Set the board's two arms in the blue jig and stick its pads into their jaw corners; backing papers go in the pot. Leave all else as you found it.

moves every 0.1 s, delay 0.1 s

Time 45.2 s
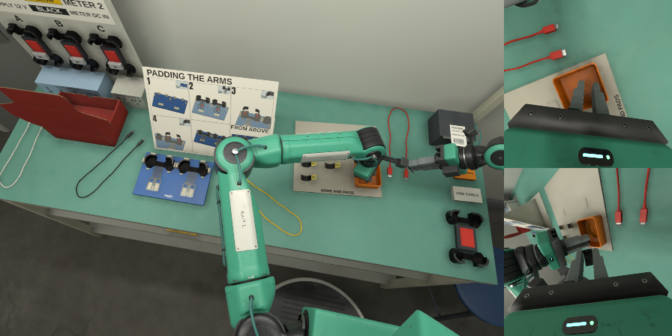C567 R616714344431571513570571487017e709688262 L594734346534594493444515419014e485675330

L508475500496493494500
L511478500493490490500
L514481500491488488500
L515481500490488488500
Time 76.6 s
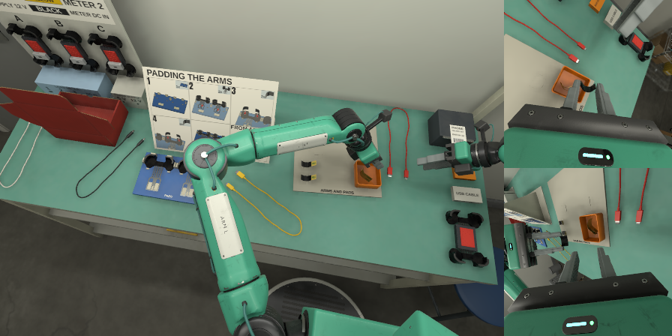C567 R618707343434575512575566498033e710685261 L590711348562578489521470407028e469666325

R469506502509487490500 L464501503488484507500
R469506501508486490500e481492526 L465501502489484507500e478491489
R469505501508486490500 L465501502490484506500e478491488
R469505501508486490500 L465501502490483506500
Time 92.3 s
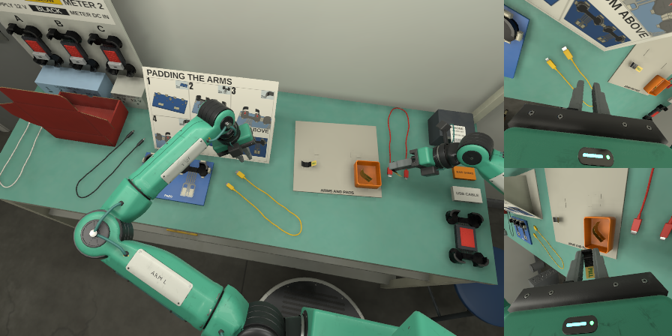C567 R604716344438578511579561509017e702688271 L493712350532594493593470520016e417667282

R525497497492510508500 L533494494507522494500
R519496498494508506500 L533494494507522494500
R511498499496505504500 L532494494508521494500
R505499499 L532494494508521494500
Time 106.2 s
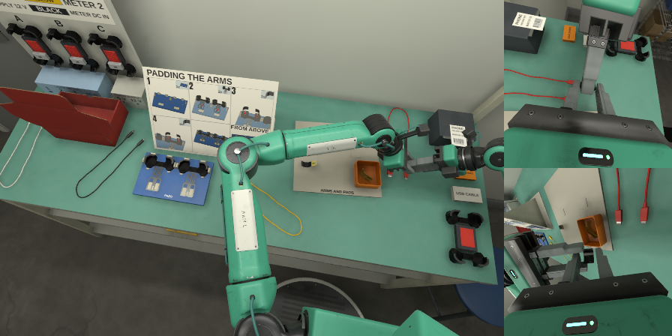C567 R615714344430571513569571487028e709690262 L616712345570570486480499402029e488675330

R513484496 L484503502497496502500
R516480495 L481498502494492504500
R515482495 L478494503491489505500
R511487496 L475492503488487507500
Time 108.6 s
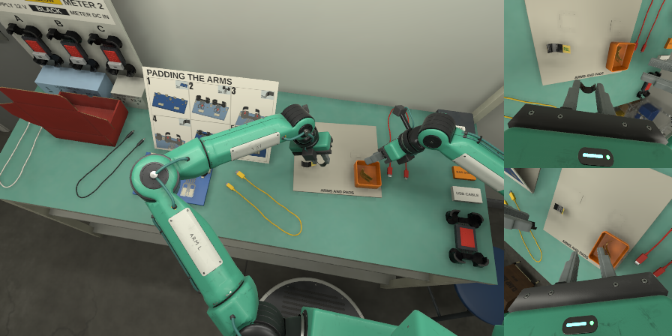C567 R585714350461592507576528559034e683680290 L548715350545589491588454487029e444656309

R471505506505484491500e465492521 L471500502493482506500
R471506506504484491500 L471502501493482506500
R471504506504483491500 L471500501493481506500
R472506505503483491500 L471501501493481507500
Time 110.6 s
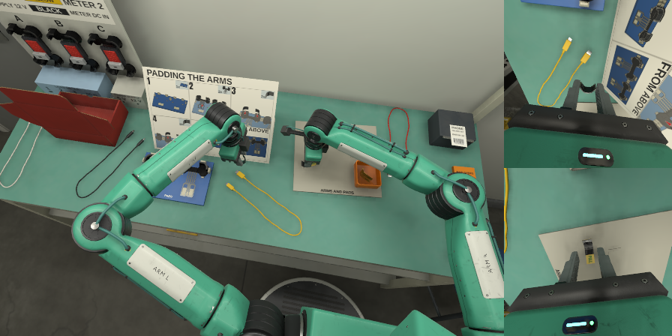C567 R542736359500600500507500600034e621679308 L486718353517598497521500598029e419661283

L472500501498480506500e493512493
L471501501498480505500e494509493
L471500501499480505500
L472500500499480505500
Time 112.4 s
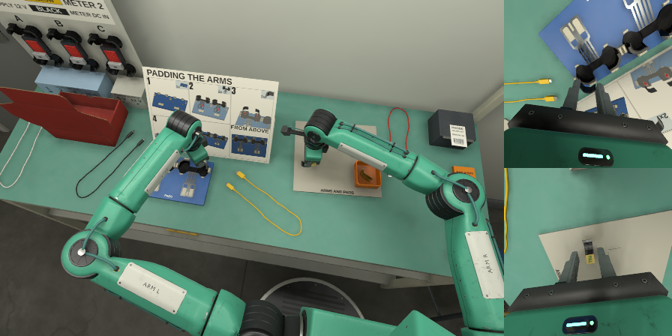C567 R542736359500600500507500600034e621679308 L451728354500600500441500581029e410671271

R502499498 L502499499
L503498498
R502499499
hold
L500499499
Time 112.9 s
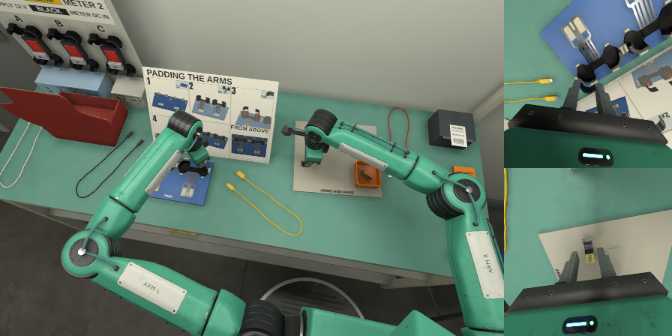C567 R543736359500600500507500600034e622679308 L452728354500600500441500581029e410671271

L500500499
R500503499 L501504499
R499507499500499500500 L501509499
R499513499 L501514499500499500500
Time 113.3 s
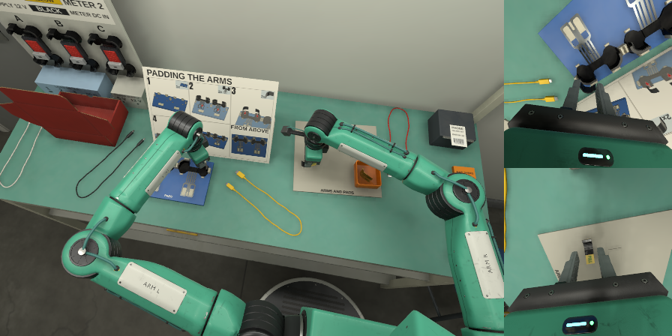C567 R542737359500600500507500600034e621679308 L452729354500600500441500581029e410671271

R499516499 L501516498
R500516498 L502516498
R501514498501500500497 L502513499
R501510499 L502510500
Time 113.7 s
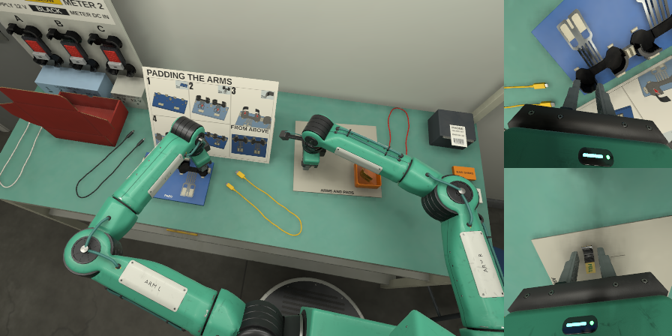C567 R542743359500600500506500600032e621683308 L452736354500600500441500580029e410673271

R501507499500500500497 L502506500500500500500
L502503499
R501500499500500500497
R501500499 L501500499500500500511
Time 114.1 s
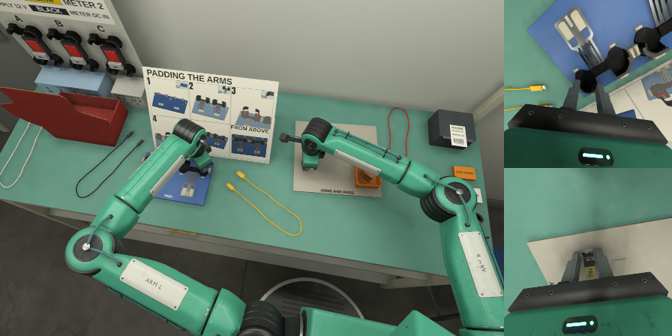C567 R542746359500600500506500600024e620685308 L452739355500600500441500580029e411673272

R501500499500500500497
hold
R501500499500500500497
hold
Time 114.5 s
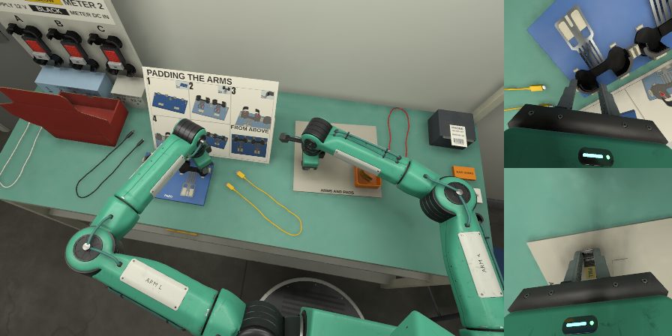C567 R542746359500600500506500600019e620685308 L452739355500600500440500580040e411673272

R500500498500500500497
hold
hold
hold
hold
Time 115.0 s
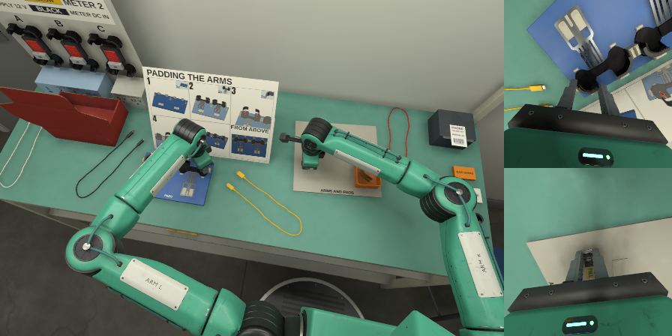C567 R542746359500600500506500600017e620685308 L452739355500600500440500580040e411673272

R501496498 L499496500
R501491498e497493501 L497493501
R501484499 L492494506500501500500
R500480499 L489498510
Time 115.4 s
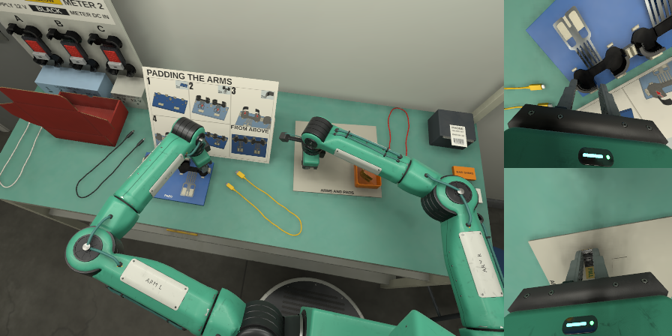C567 R542744359500600500506500600017e621684308 L451737355500600500441500580040e411673272

R500475499 L491505509
R501472499 L496511504
R501476499 L499512500
R501484499 L501509499
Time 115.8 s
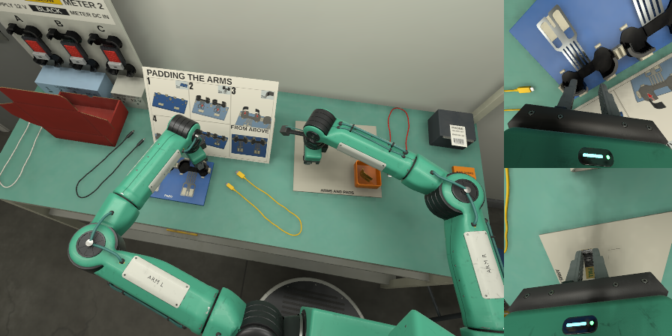C567 R542734359500600500506500600017e621679308 L448741359500600499441501581040e412673274

R501492499 L503505500
L504501501
L504499501
L503498500
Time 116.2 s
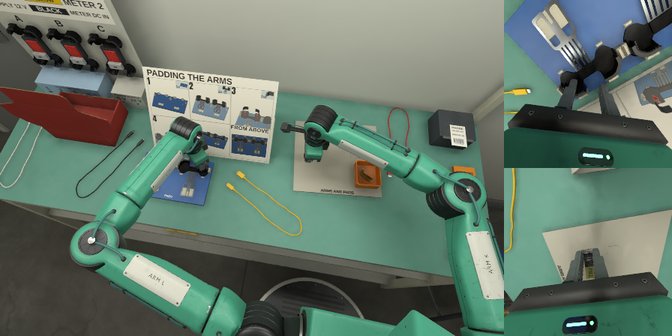C567 R542731359500600500506500600017e620677308 L449743359500600500441500581040e412674275

hold
hold
L499499498
L498499497
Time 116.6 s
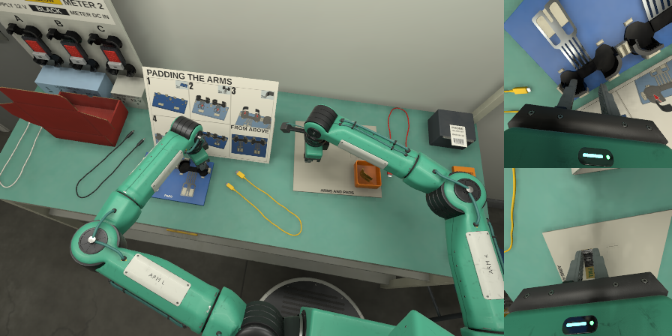C567 R542731359500600500506500600017e620677308 L449743359500600500441500581040e412673275

L501498499
L504498501
L504499501
hold
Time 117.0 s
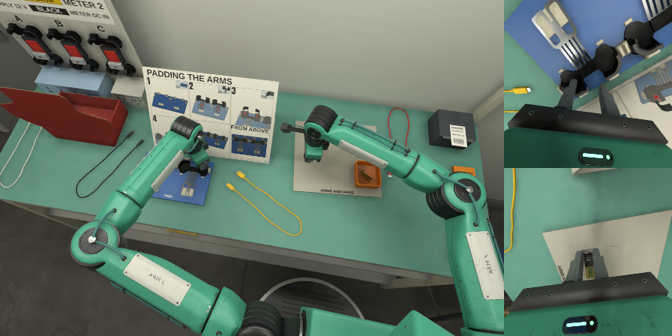C567 R542731359500600500506500600017e620677308 L449743360500600500441500581040e412673275

L500499498
L498499497
L500499499
L504499501
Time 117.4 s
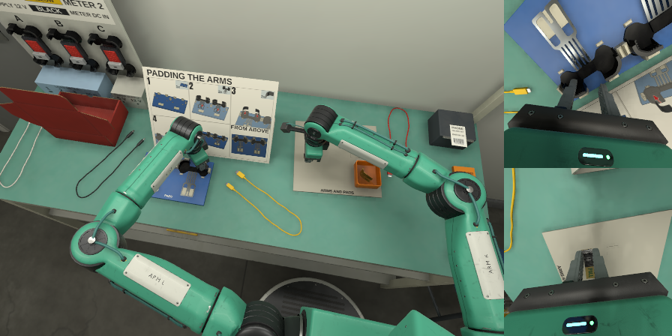C567 R542731359500600500506500600017e620677308 L449743359500600500441500581040e412674275

L505499501
hold
L500499498
L498499497
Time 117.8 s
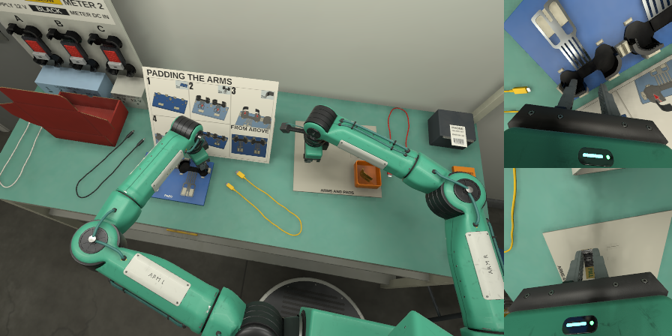C567 R541731359500600500506500600017e620677308 L449743360500600499441500581039e412673276

L501499499
L505498501
L505498501
hold
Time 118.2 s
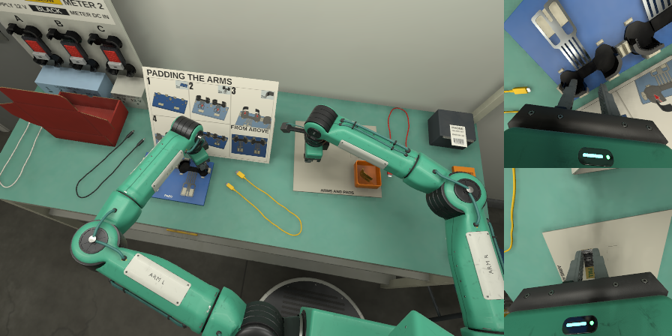C567 R542731359500600500506500600017e620677308 L449743360500600499441500581039e412674276

hold
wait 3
R502499499
hold
hold
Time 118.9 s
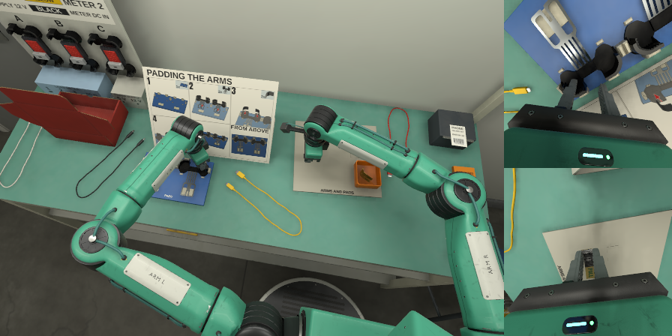C567 R542731359500600500506500600017e621677308 L449743360500600499441500581039e413673276

hold
L500498499
L497497497
L497489496
L498481495
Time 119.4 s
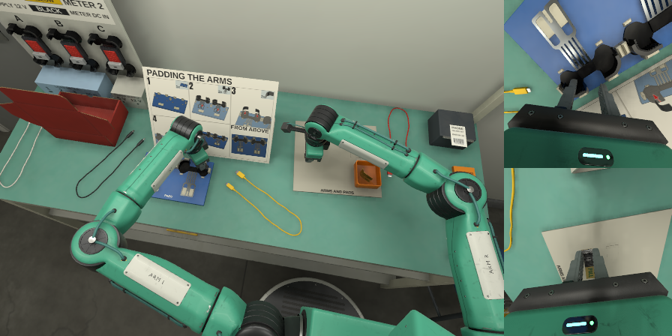C567 R542731360500600500507500600017e621677308 L449742359500600499441500581040e412674275

L503477491
L509477487
L511482488
L508488491
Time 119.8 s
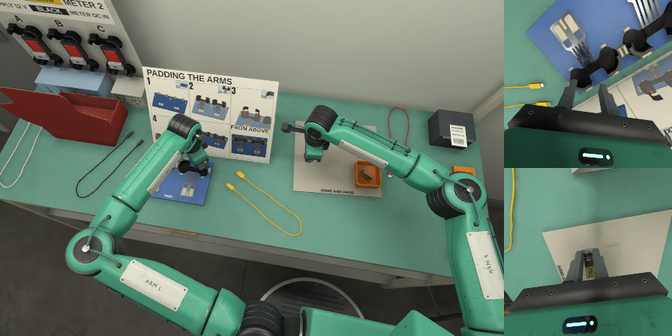C567 R542731359500600500506500600017e621677308 L450733356500600500441500581040e411674272

L504494494
hold
L501499499
hold
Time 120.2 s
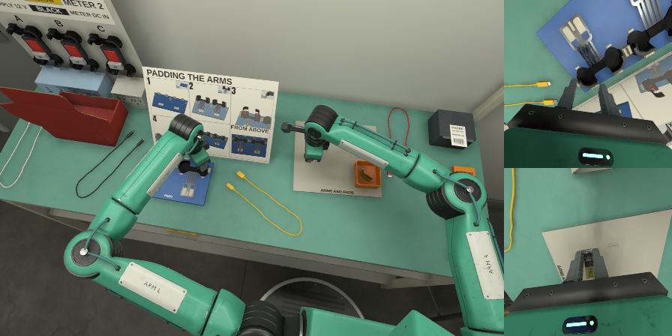C567 R542731359500600500506500600017e621677308 L452732354500600500441500581040e410674271

L501498499500501500500
R501496498500502501500 L501494498500504500500
R501491498501505502500 L502490498500508499500
R503485498501509504500 L504484499500514497500
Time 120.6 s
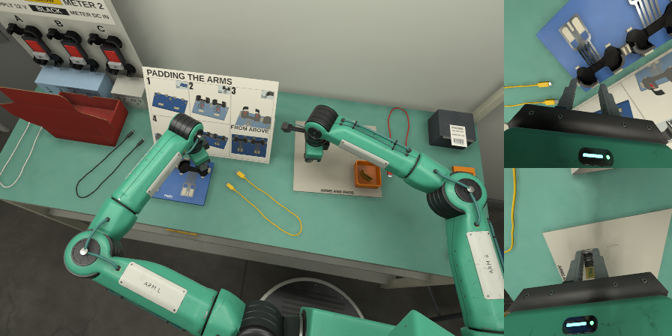C567 R542730359499600500508500600017e621677308 L452731354500600500444500583040e410674271

R506481498501513506500e514494500 L506480499500519496500
R513483496500515507500e523493499 L510480498500522496500
R520487495500516508500 L515482497500523496497
R525493494500517509500 L520487496500523496500
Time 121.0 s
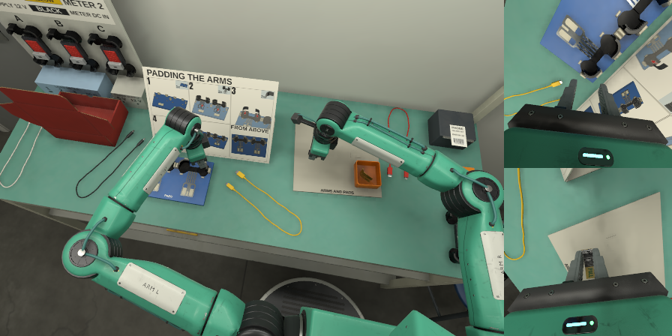C567 R545724358491600501527501596017e628674308 L455723354506600499470503595040e410672271

R528495493499517509500 L523490496501523496500
R529496492498517508500 L526492495502523496500
R529495492498517508500 L527493495502523495500
R529496492498517509500 L528494495502524495500
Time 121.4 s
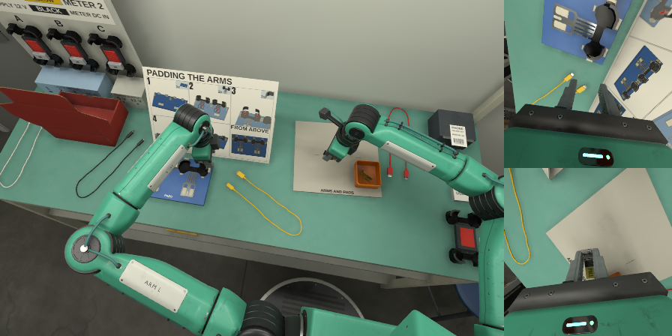C567 R557722356479598504550507586017e646676306 L465719353511599498504502600037e412671274

R529496492497517509500e540507486 L528494495502523495497
R530496492496516509500e536506486 L529494495502523495500
R529496492496516509500 L528494495503523495497
R529496492496516509500 L528494495503523495500
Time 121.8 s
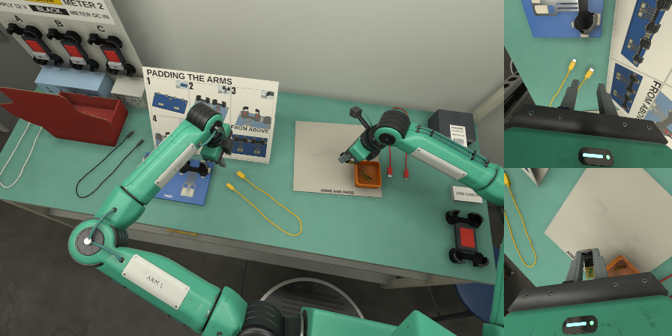C567 R569721353468594506568519571017e663678301 L476717351517599496538497593031e414669277

R529495493496516509500 L528494495504523495497
R530495492495516509500 L528494494504523495500
R529496492494515510500 L528494494504523495497
R529495492493515510500e529508478 L528494495504523494500e509493512
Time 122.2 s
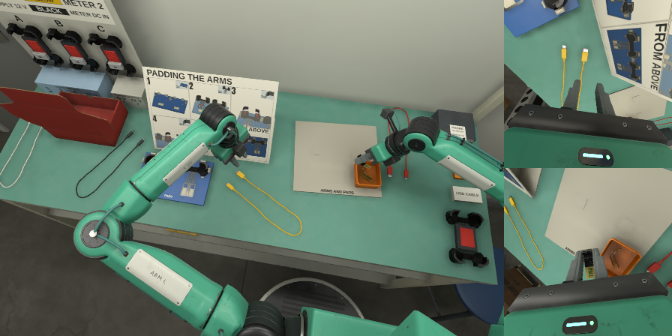C567 R581719351457590509579533552017e678683293 L488715350522598496566489574025e416668281

R530496492493515510500e527506478 L528494496505522494497
R530495492493515509500 L528494495506522495500e509495512
R530496492493514509500 L528494494506522495497e510499513
R529496492492514510500 L528495495505522494500
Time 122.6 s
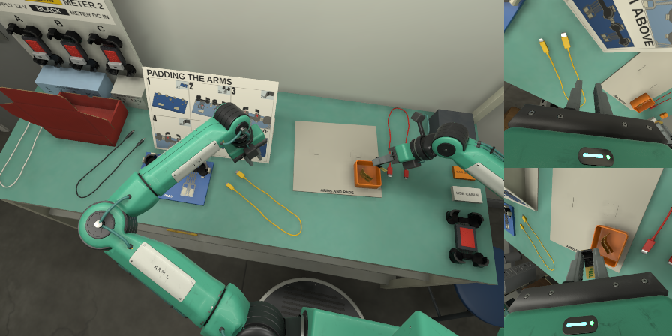C567 R594718348447584510582548529017e691686283 L500713349527596495585479547019e419665285

R529494492492514511500 L528493496506522494497
R530495492492514510500e521505475 L528494495507522494500
R529495492492513510500e520505474 L528494494507522494500
R527495492491512509500e518505475 L528494495507522494500
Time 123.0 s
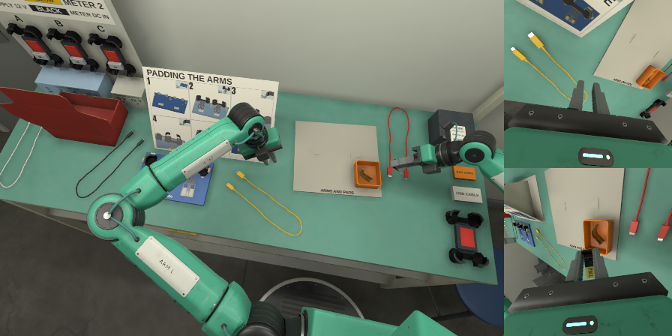C567 R606716346437577512578563506017e701689272 L512711347533594494594468515016e422665290

R525496493492510509500e514505479 L528494495507522494500
R518497495494507507500 L528494495508522494500
R511498497496505504500 L528494495508522494500
R505499498 L527494495508521494500
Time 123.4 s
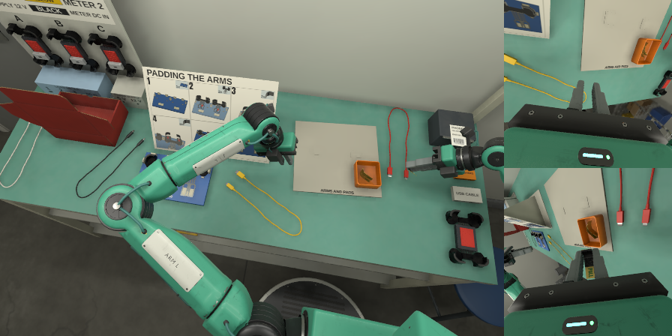C567 R615714344431571513570571489017e708691263 L524709346538592493590461481016e427664295

L527494496508521493500
R500499499500500500500 L527494496509521493500
L527494495510521494500e514499513
L528494495510521494500e515497513
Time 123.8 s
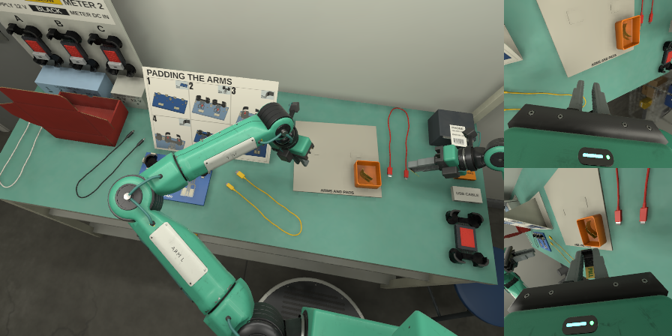C567 R616714344430571513569571487017e709691262 L535707345543590492576459449016e432665301

L527494495510521493500
L527494495510520493500
L527494495510520493500
L527494495510520493500
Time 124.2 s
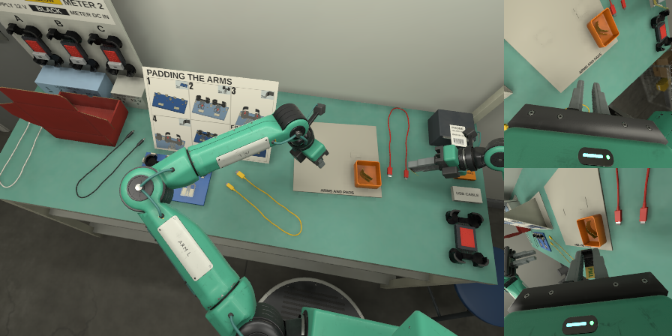C567 R616714344430571513569571487017e709691262 L547704344548587491552463423016e437665306

L527494495511520493500
L527494495511520493500
L528494495512520493500
L527494495512519493500e518502512
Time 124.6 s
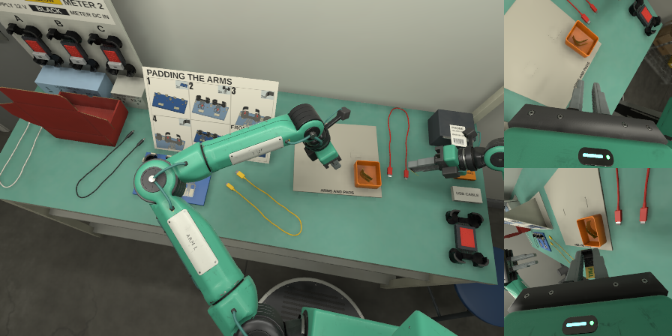C567 R616714344430571513569571487017e709691262 L558702342553584489524473407016e444666311

L527494495512519493500e519502512
L527494495512519493500e519504512
L527494496513519493500
L527493495513519493500
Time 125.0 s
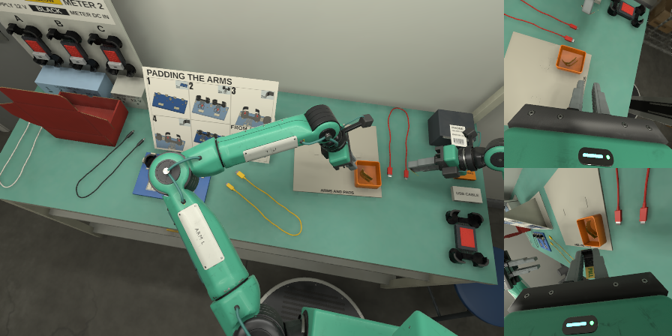C567 R616714344430571513569571487017e709691262 L570700341558581489494490401016e451667316

L527494494513518493500
L527494495513518492500
L527494496514518492500
L527494495514518493500
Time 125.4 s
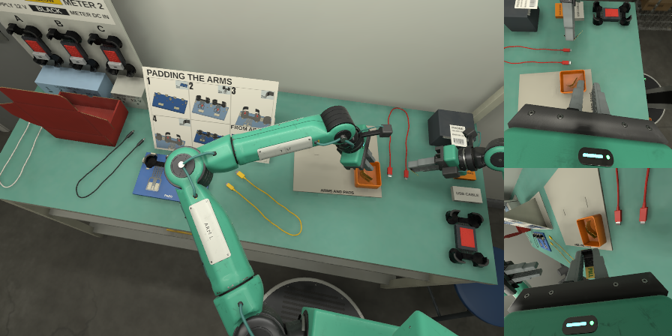C567 R616714344430571513569571487017e709691262 L582698340562577488467512406016e459670321

L527494495514518493500
L526495495514517492500e520506508
L525497495515516492500
L525500495514515493500
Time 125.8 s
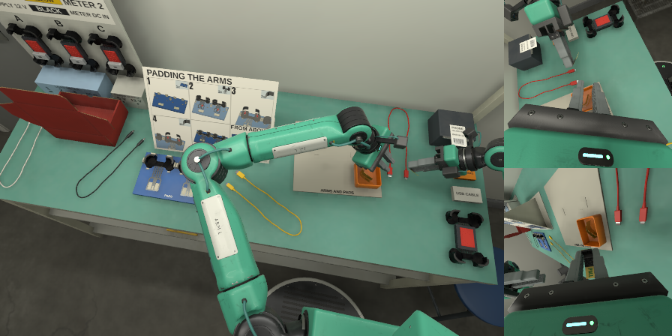C567 R616714344430571513569571487017e709691262 L594696338567573487447534422016e467672325

L526503495512514494500
L528510494508510495500
L530515493505505497500
L526518493
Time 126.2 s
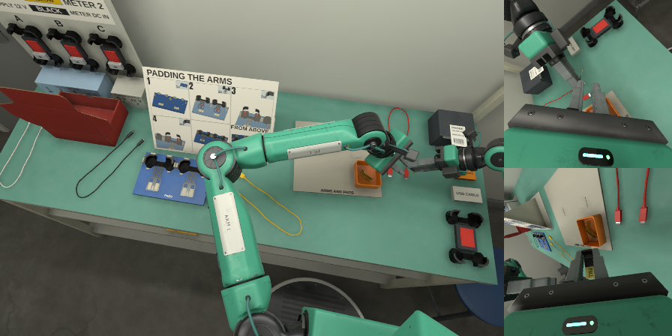C567 R616714344430571513569571487017e709691262 L606699337570571486438549439016e476676328

L519515495
L509509497
L502502498
hold
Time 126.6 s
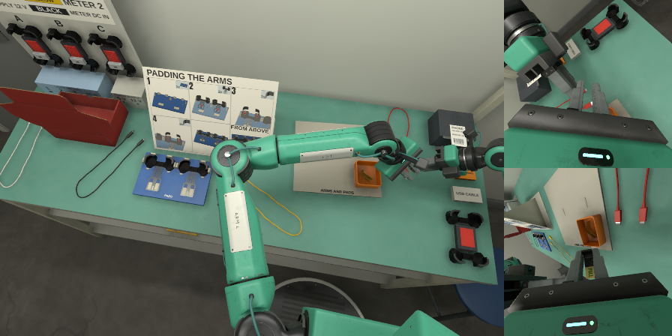C567 R616714344430570513569571487017e709691262 L613705336570571487438550440016e484679330

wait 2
R499499499
R498499499 L498499499
R496499499 L497499499
hold
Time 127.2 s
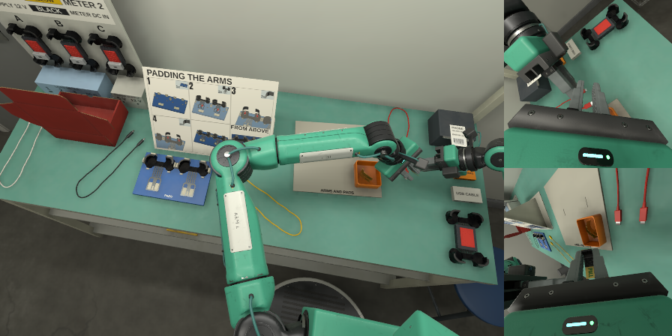C567 R616714344430570513569571487017e709691262 L613704335570570487438550440016e483679330

hold
hold
L503503501501501500500
L506507503501501499500
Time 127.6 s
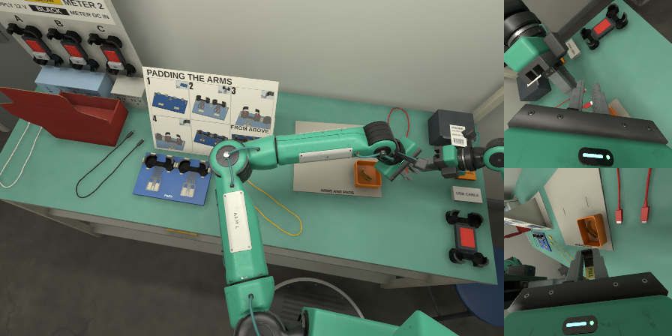C567 R615714344430570513569571487017e709691262 L612704336570570487438550440016e483679330

L509509503
L510509502
L509509500
L507507498e509502501
